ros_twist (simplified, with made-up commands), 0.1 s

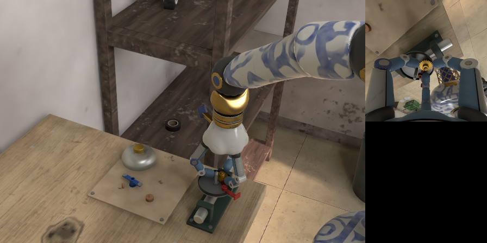R 444 93 69, 0 0 -100, -76 -65 0, 31, tips 0 -24 133, 20 12 133, -21 11 133. Camera 16 754 784, 51 -62 -59, -76 -65 3

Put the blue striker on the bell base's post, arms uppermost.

twist: {linear: {x: 0.000, y: 0.000, z: 0.060}, angular: {x: 0.00, y: 0.00, z: 0.00}}
gripper: {position: 0.031}
thumb: {thumb_x: 0.000, thumb_y: 0.000, thumb_z: 0.000}
index: {index_x: 0.000, index_y: 0.000, index_z: 0.000}
middle: {middle_x: 0.000, middle_y: 0.000, middle_z: 0.000}
